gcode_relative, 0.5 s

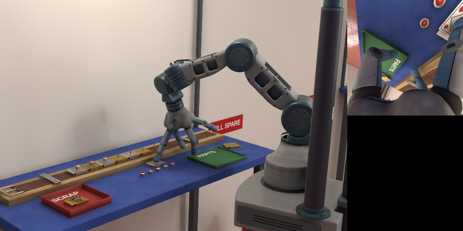R 479 -180 44, -18 -28 -94, 85 -53 0, 56, tips 0 -38 158, 127 0 136, 0 37 158, -124 0 138. Base. Camera -378 1567 703, 45 -85 -27, -88 -47 2

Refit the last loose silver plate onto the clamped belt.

G91 G1 X-14.8 Y-36.9 Z-0.2 A0.0 B0.0 C0.0 S56.0
M100 (index) -1.5 0.0 1.5
